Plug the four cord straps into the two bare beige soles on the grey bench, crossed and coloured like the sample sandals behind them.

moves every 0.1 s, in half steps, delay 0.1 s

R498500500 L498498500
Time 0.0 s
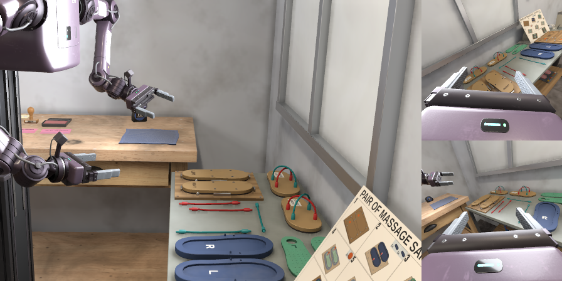C516 R431613580571512570569512428110e351536507 L461595695586520453449538423110e395515760

B504502503
B513506510
B525512519
B536517527
B544521532
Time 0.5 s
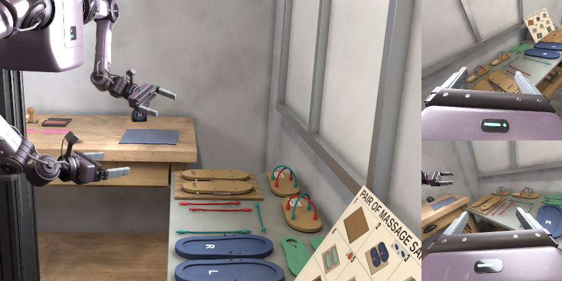C516 R440613585568511572571512431110e361536509 L464594701588520456452538421110e397515763

B547524535
B546523535
B541520531
B532516525
B521511517
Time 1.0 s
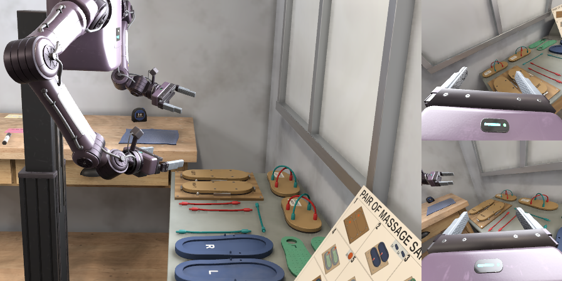C516 R473613607558512580580512441110e402536520 L483596725592520468462537415110e406515776

B509505508
hold
hold
hold
hold
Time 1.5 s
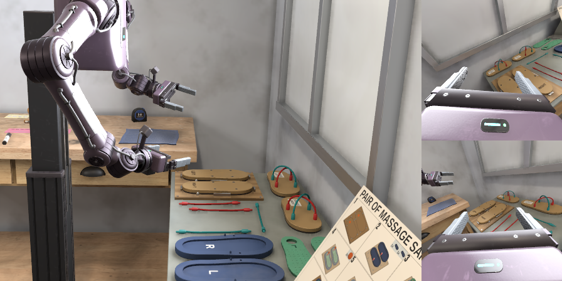C516 R475613610556512582581512442110e412536523 L482595728593520470464538415110e407514780

hold
hold
R498498500 L498500500
hold
hold
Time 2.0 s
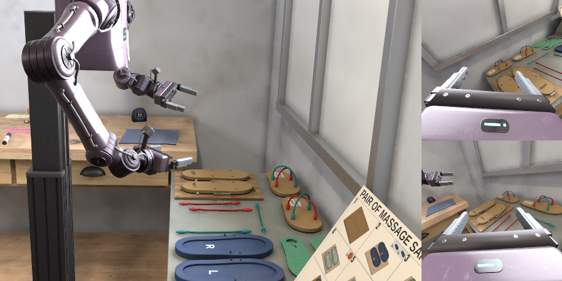C516 R477613610556512582581512442110e412536523 L484595729593520470464538415110e407515780

hold
hold
hold
hold
hold
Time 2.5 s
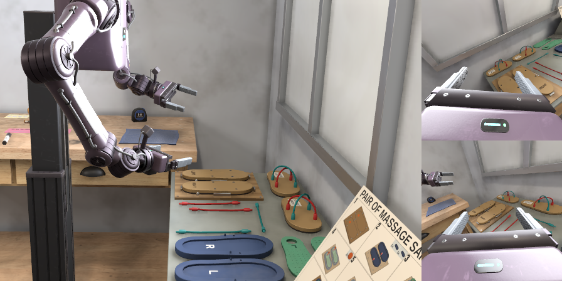C516 R477613610556512582581512442110e412536523 L484595729593520470464538415110e407515780

hold
hold
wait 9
R516484507496508504460 L517496483496494506460
R537472514491518509460 L538492470493490512460
R551468521489524513460 L564490468491488517460e504504500
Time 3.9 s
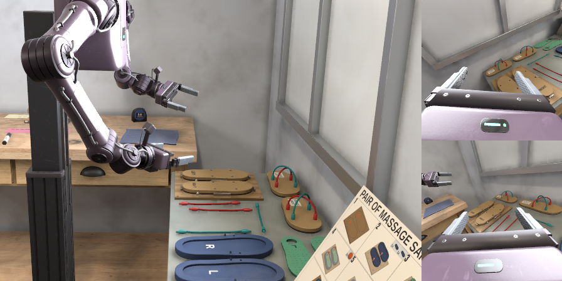C516 R479611611560515579578512439110e412535523 L486595726593523472465535413110e407515780

R562470524487526515500 L582490471491486519460e508514498
R570478528487528515460 L586490461491484519460e516532497
R574488529487530515460 L579490443491486517465e564532496
R574494529487530515460 L573490421491486517500e592542490
R572498530487530515469 L582486395489482519500e617560481
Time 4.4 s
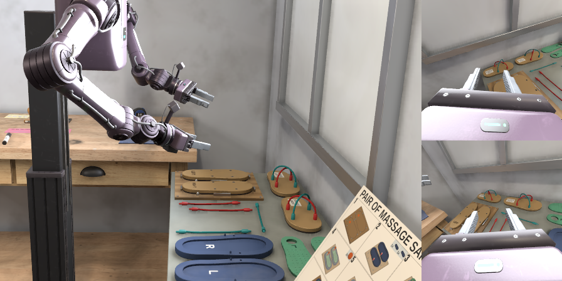C516 R499605619575533558557513419056e412539525 L504594718592534481472523407045e410520779

R574498529487532513500 L582482367489480523500e640572467
R578500527487532513500 L571478351489480523500
R578504525487532515500 L544480363491478521500
R572504524487530513500 L513486395491478519500e602568429
R556510525489528511500 L487488421491478517500e594546426
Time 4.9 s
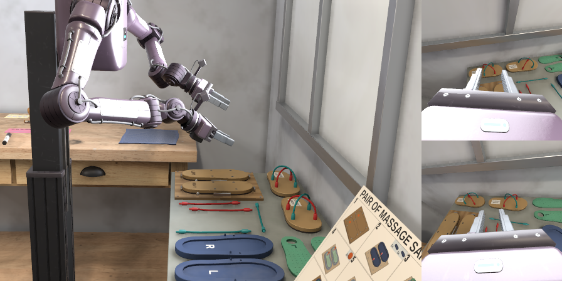C516 R521606627583549529529508404032e414565543 L519591688587548493487510401044e438538770

R546516523491526509500e559548576 L472488436491478515500e611514415
R539520520491522509500e574528556 L471494446491478515500e626472408
R537522512492520506500e571518546 L481500455493480514500e607450417
R528518506494514504500e552510535 L488500471495484510500
R510508503e525504516 L491498489498490504500
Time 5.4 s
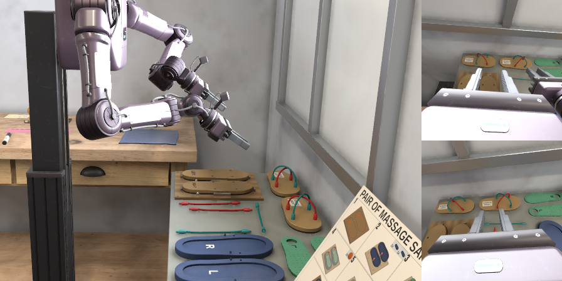C516 R532610632582556508508501400032e430578563 L514589673581559504504501400044e468537747

Re508500503
L492496501
hold
hold
hold
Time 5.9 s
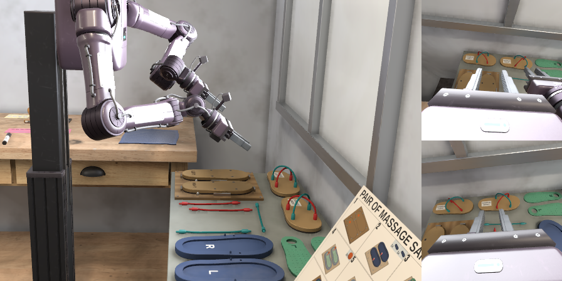C516 R534611633582557505506500400032e433578564 L513589671580560507508500400044e472534743

L496498498
hold
hold
hold
hold
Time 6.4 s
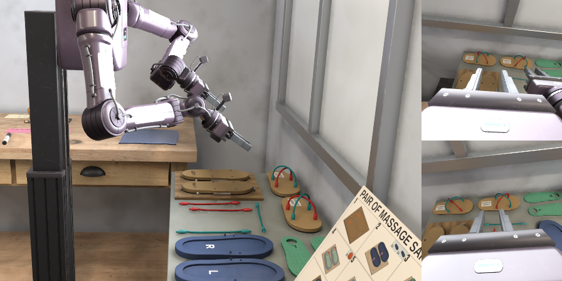C516 R534612633582557505506500400032e433578564 L513589671579560507508500400044e473533743

R498500500
R498504500 L496504500
R498514500e502516504 L496514500e490530507
R498526500e502532504 L496526500e490542507
R498536500e502540504 L496536500e494548502
R498542500e502542504 L496544498e494552500
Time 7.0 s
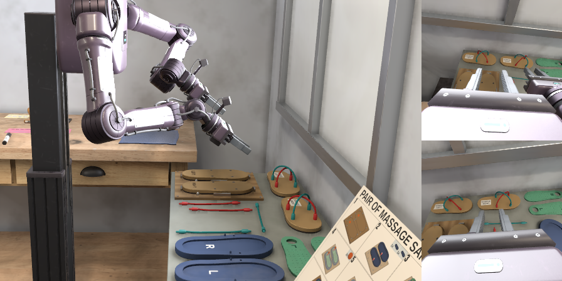C516 R534615633582557505506500400032e433581564 L513592671579560507508500400044e472538744

R498552500e500544504 L494554498e492560501
R498548500e502544504 L496548500e494556500
R498542500e502542502 L496542498e494552500
R498536498e502540502 L496536498e496548502
R498538498e502540502 L494536500e496548502
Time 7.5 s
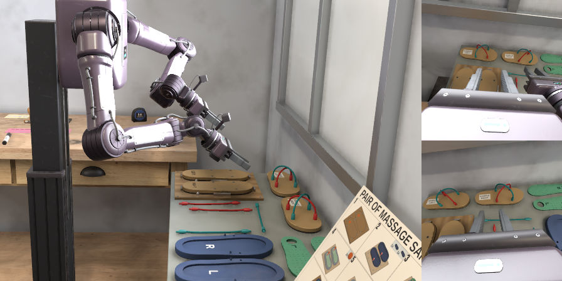C516 R534629633582557505506500400032e432593565 L514606671579560507508500400044e471550744

R498540500e502542504 L494538500e494550502
R498540500e502542504 L496540498e494550502
R498538500e504542502 L496538498e496550500
R496540500e504542502 L496540500e496552500
R498542500e502542504 L496542498e494552500
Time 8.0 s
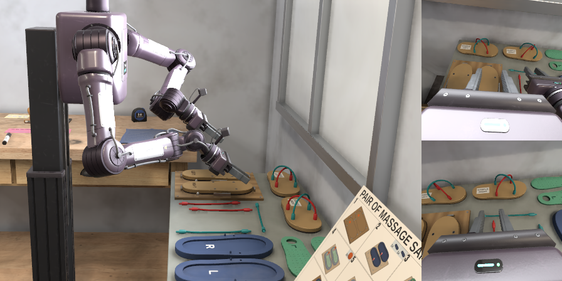C516 R534639633582557505506500400032e433605564 L513616671579560507508500400044e471562744

R498538500e502540504 L496538498e496548502
R498536500e502540504 L496536500e496548502
R498538500e502540502 L496538500e494550502
R498538500e502540502 L496538498e496548500
R498530500e502540502 L496530498e498542500
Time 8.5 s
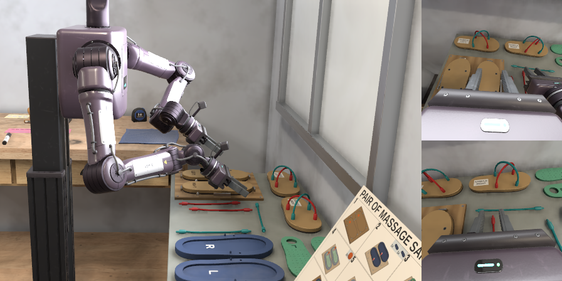C516 R534652633582557505506500400032e433616565 L513629671579561506508500400044e471574744

R498518498e504532502 L496518500e498532502
R498506498 L496508500e496518502
R498500500 Le496510500
hold
hold
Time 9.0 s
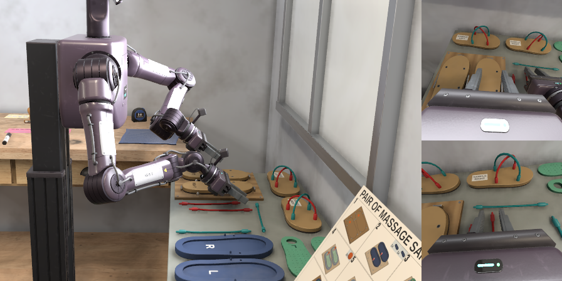C516 R534656633582557505506500400032e433623564 L514633671579560507508500400044e472579744

hold
Re516494493
R498498502e544478473
Re566462462
Re570456462
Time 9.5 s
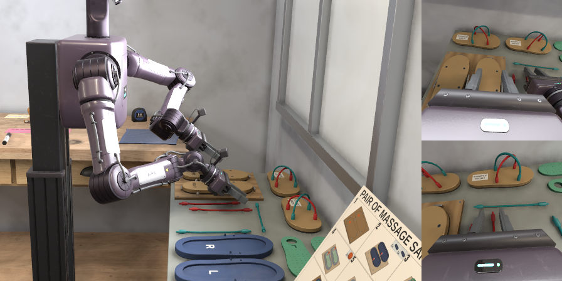C516 R534656633582557505506500400032e437621561 L513634671579560507508500400044e472579744

Re568454468
Re564452474
Re561450478
R496500500500500500500e557450484
Re551450489
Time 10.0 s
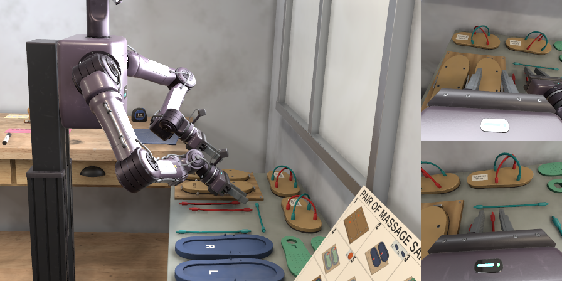C516 R534656633582557505506500400032e456607552 L513634671579560507508500400044e472578744

Re548450493
R498498500e546452495
Re542452499
Re540452503
Re536454506
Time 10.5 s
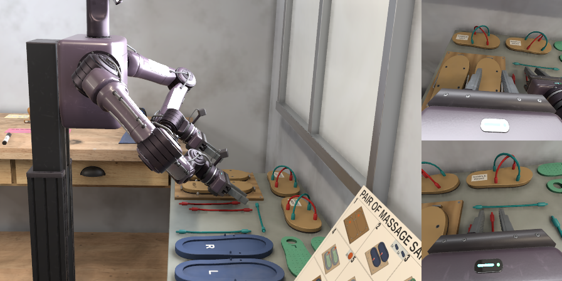C516 R534656633582557505506500400032e470593551 L514634671579560507508500400044e472578744

Re533458508 L494498500
Re531458510
Re529462514
Re527462516
Re527462520
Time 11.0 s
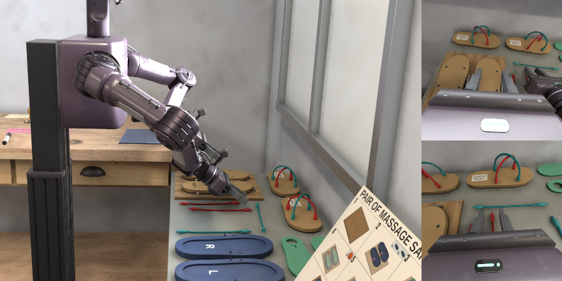C516 R534656633582557505506500400032e480579554 L513634671579560507508500400044e472578744

Re525464522
Re524464525
Re517474523
hold
hold
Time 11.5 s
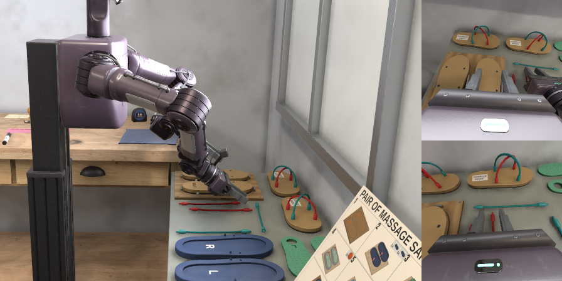C516 R534656633582557505506500400032e487568560 L513634671579560507508500400044e472578744

hold
R502518498500502500500
R506536500
R504536502
R500526500
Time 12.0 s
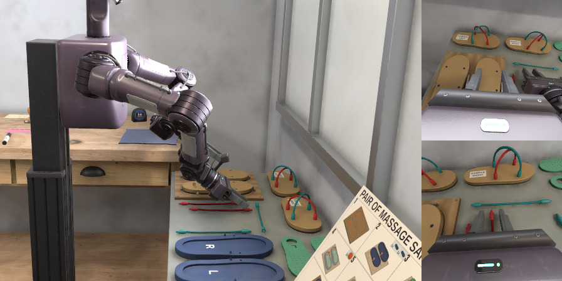C516 R535662633582557504505500400032e488570563 L513634671579560507508500400044e472578744

R498514500
R498506500
hold
hold
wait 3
R498496500
